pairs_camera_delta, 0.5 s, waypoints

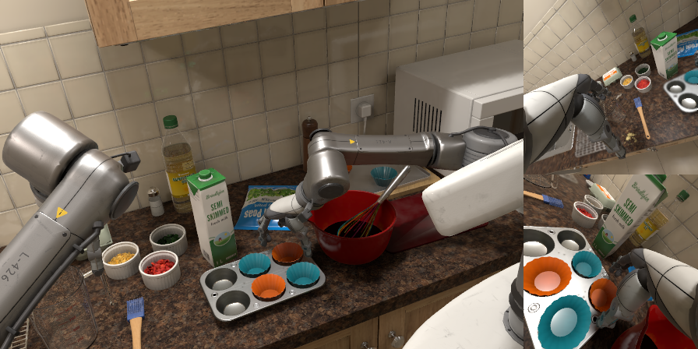R 54 163 1083, 10 86 50, -81 -22 55, 93, tips 10 -4 134, 26 105 135, 7 105 135, -11 43 71. L -259 106 728, 10 86 49, 50 38 -78, 104, tips 9 10 133, 25 -112 135, 7 -113 135, -11 -113 131. Base. Camera 735, -10 -86 -49

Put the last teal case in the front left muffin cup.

R: position x=+20 y=-104 z=-15 rotation rx=+0.9 ry=+7.8 rz=+4.4 grip=+1 thumb thumb_x=+0 thumb_y=+0 thumb_z=+0 index index_x=+0 index_y=+0 index_z=+0 middle middle_x=+0 middle_y=+0 middle_z=+0 ring ring_x=+0 ring_y=+0 ring_z=+0 | L: position x=+0 y=+0 z=+0 rotation rx=+0.0 ry=+0.0 rz=+0.1 | base forward=+0 left=+0 turn_left=+0.0
